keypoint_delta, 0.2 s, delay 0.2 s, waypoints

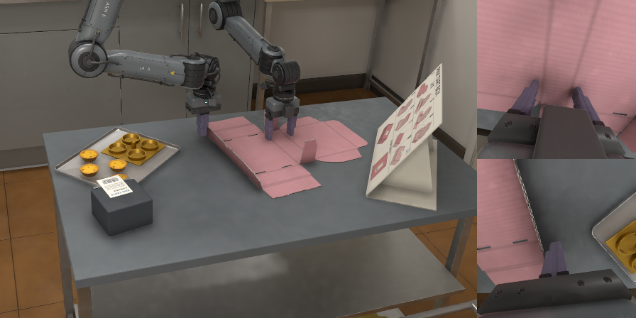R -50 958 1770, 0 100 0, -88 -1 -47, 0. L 192 988 1835, 0 100 0, -88 0 -47, 70. Base. Camera 1006, 3 51 86, 100 -6 0

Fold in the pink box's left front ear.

R488498530504500502496500498 L501508501499501500500501498 B500500501
